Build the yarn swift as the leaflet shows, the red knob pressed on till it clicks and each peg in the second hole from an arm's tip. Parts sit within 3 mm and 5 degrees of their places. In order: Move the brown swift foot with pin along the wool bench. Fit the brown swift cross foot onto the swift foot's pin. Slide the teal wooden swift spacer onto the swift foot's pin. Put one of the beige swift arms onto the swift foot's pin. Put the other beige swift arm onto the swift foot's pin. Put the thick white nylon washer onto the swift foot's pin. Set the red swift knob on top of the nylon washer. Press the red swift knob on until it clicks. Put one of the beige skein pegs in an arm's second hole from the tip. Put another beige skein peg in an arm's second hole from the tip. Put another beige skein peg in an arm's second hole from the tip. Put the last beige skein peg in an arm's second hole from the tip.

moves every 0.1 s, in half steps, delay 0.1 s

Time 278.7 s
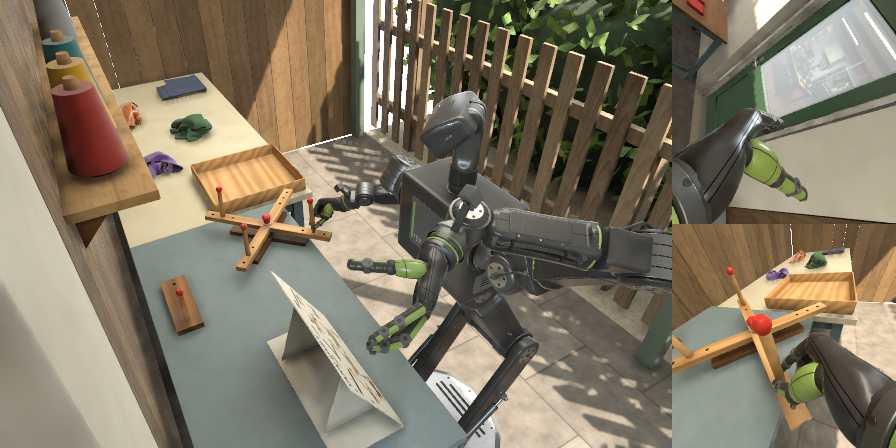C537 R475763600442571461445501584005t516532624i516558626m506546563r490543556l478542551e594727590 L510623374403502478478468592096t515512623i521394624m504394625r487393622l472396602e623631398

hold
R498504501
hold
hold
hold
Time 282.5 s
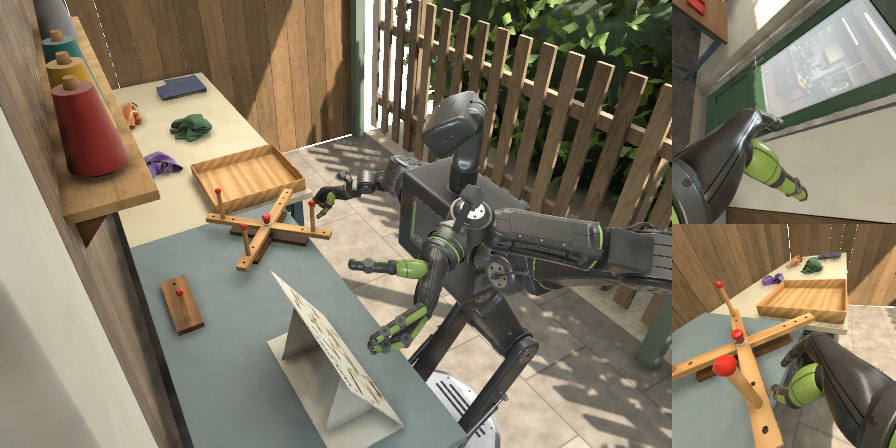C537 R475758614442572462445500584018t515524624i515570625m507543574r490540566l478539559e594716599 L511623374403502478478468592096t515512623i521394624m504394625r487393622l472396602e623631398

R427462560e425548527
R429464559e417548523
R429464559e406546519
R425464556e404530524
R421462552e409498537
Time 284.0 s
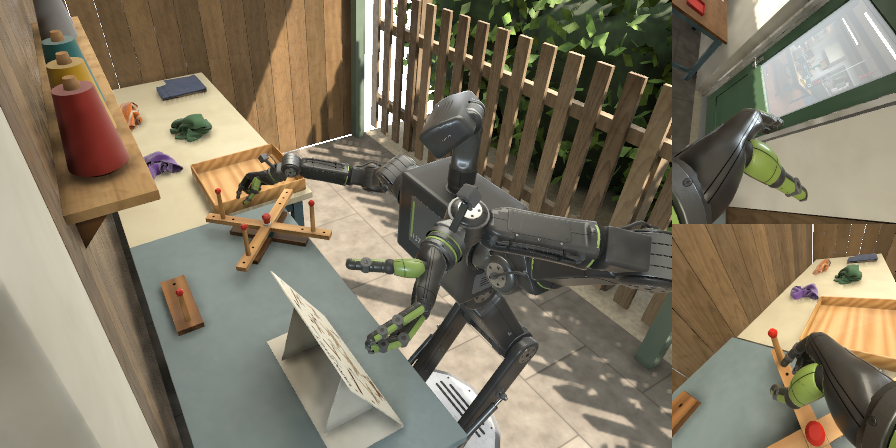C537 R411742609444571456439501579018t515524624i515571625m507543574r490540566l478539559e531726613 L510623374403502478478468592096t515512623i521394624m504394625r487393622l472396602e623630398

R424500424501494502500e425482488
R424500424499494503500
R426500425498494501500
R426500425498494501500
R426502425
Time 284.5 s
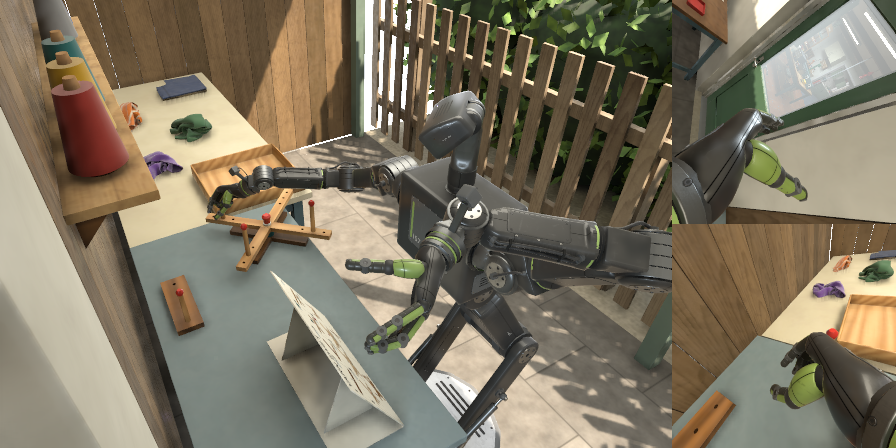C537 R391742589446570453435500576018t515524624i515571625m507543574r490540566l478539559e510722608 L510623374403502478478468592096t515512623i521394624m504394625r487393622l472396602e623631398

R426502424500494500500
R426502424500494500500
R426502424499494503500
R434506416499494503500
R449512410500494500500
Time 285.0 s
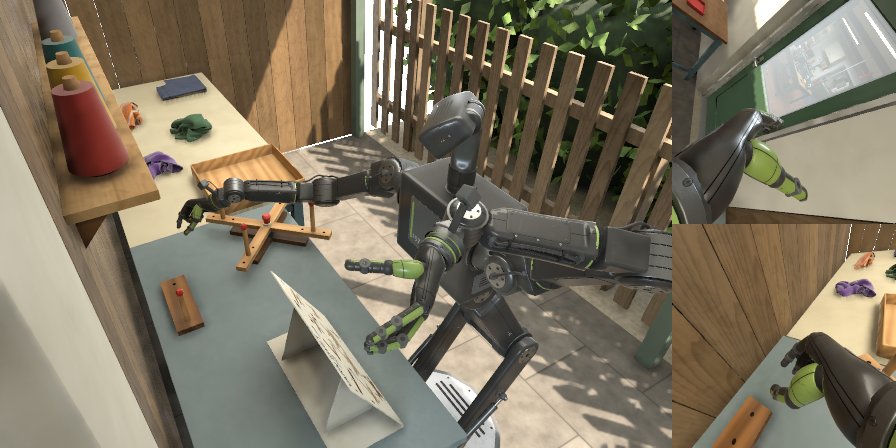C537 R370742570448570451431500573018t515524624i515571625m507543574r490540566l478539559e489722590 L509623374403502477478468592096t515512623i521394624m504394625r487393622l472396602e623631398

R481522411500496500500
R521536415
R549546421
R557548425e534546493
R558548427
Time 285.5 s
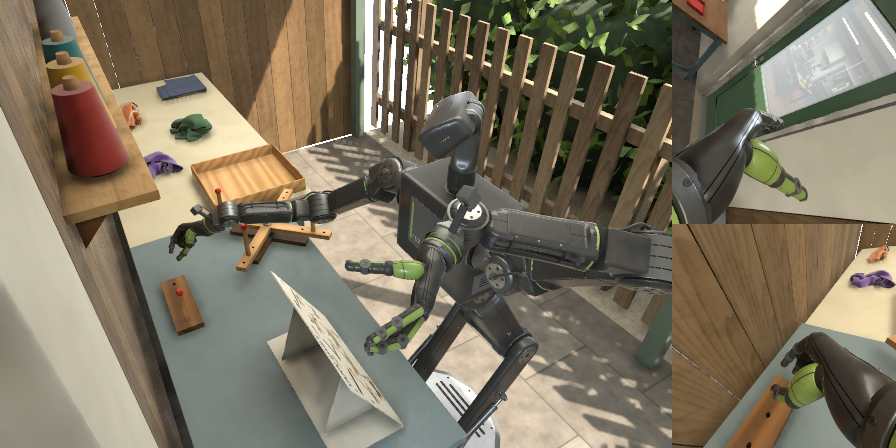C537 R372750547449570450430500571018t515524624i515571625m507543574r490540566l478539559e486729577 L510623374403502478478468592096t515512623i521394624m504394625r487393622l472396602e623631398

R557546425
R556548423
R557548425
R549548428
R537552428e517526461
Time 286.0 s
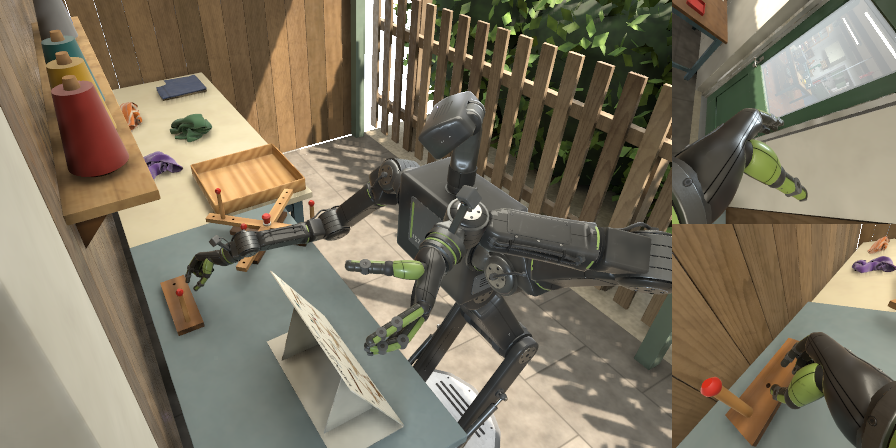C537 R387763526449569449430500571018t515524624i515571625m507543574r490540566l478539559e495741571 L510623374403502478478468592096t515512623i521394624m504394625r487393622l472396602e623631398

R517550438500498500500e506516459
R496542456e496508461
R491528476
R496512491
hold
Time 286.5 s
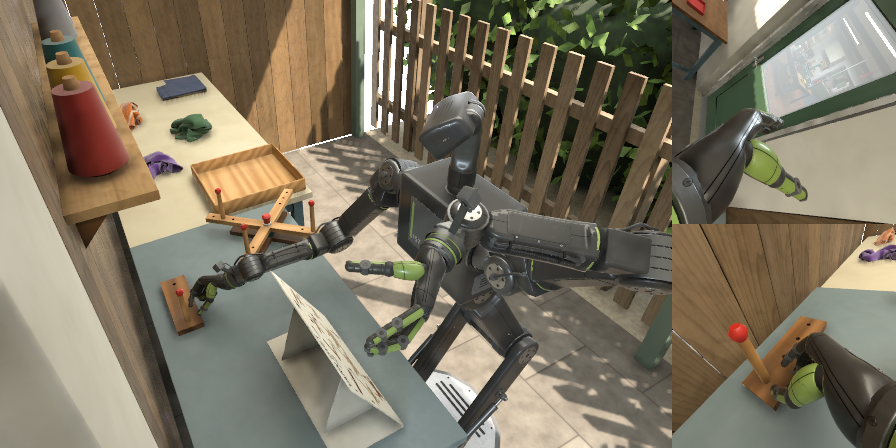C537 R389773514449570449429500571018t515524624i515571625m507543574r490540566l478539559e497746561 L510623373403502478478468592096t515512623i521394624m504394625r487393622l472396602e623631398

hold
hold
hold
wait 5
R503500503
hold
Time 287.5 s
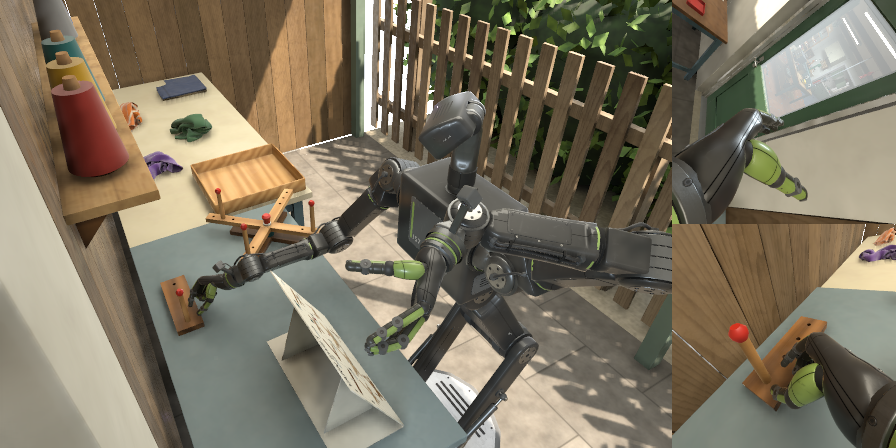C537 R389773514449569449429500571018t515524624i515571625m507543574r490540566l478539559e497746561 L510623374403502478478468592096t515512623i521394624m504394625r487393622l472396602e623631398

hold
hold
R490504491
R481508479
R479510474
R481510477
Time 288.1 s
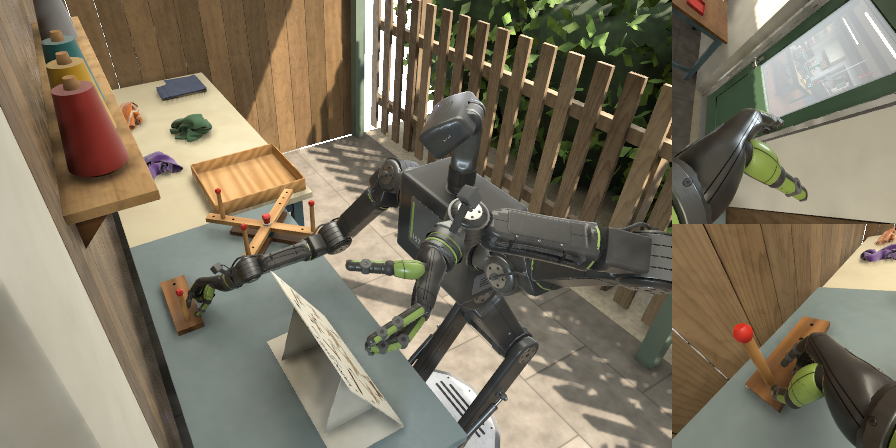C537 R387773513449569449429500571018t515524624i515571625m507543574r490540566l478539559e495745558 L510623374403502478478468592096t515512623i521394624m504394625r487393622l472396602e623631398

R489504487
R499502496
hold
hold
hold
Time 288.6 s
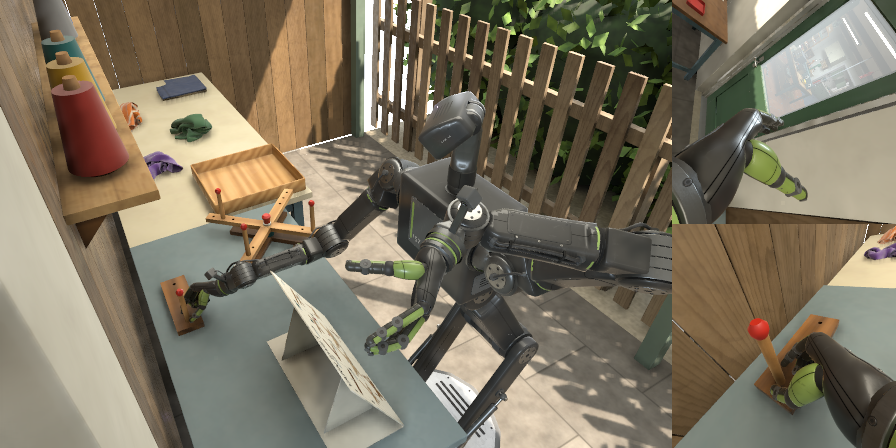C537 R384775509449569449429500571018t515524624i515571625m507543574r490540566l478539559e493744554 L510623374403502478478468592096t515512623i521394624m504394625r487393622l472396602e623631398

hold
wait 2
R498500501t500505500i500497500
hold
Rt500505500i500496500
R500502500t500505500i500496500
